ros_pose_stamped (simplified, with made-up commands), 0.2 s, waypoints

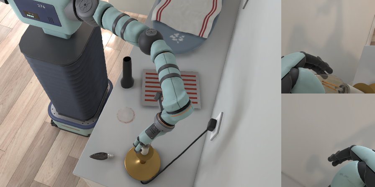R 370 -114 462, 29 96 -3, 94 -29 -19, 81, tips 13 -10 103, 18 89 104, 3 90 105. L 489 590 291, 0 0 -100, -83 55 0, 49, tips 15 -8 105, 20 -70 105, 5 -70 105. Camera 766 620 1145, -46 -10 -88, -29 96 4
right_pose: {position: {x: 0.3699, y: -0.1142, z: 0.4617}, orientation: {x: -0.613, y: -0.370, z: -0.519, w: 0.467}}
right_gripper: {position: 0.0806}
right_thumb: {thumb_x: 0.0126, thumb_y: -0.0103, thumb_z: 0.1033}
right_index: {index_x: 0.0178, index_y: 0.0890, index_z: 0.1043}
right_middle: {middle_x: 0.0034, middle_y: 0.0896, middle_z: 0.1053}
left_pose: {position: {x: 0.4890, y: 0.5897, z: 0.2907}, orientation: {x: -0.473, y: 0.881, z: 0.000, w: 0.002}}
left_gripper: {position: 0.0495}
left_thumb: {thumb_x: 0.0147, thumb_y: -0.0077, thumb_z: 0.1047}
left_index: {index_x: 0.0200, index_y: -0.0698, index_z: 0.1053}
left_middle: {middle_x: 0.0049, middle_y: -0.0698, middle_z: 0.1054}

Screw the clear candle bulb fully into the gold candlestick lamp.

right_pose: {position: {x: 0.3698, y: -0.1142, z: 0.4616}, orientation: {x: -0.613, y: -0.370, z: -0.519, w: 0.467}}
left_pose: {position: {x: 0.4888, y: 0.5898, z: 0.2907}, orientation: {x: -0.473, y: 0.881, z: 0.000, w: 0.003}}
left_gripper: {position: 0.0546}
left_thumb: {thumb_x: 0.0127, thumb_y: -0.0057, thumb_z: 0.1046}
left_index: {index_x: 0.0199, index_y: -0.0728, index_z: 0.1051}
left_middle: {middle_x: 0.0051, middle_y: -0.0728, middle_z: 0.1053}
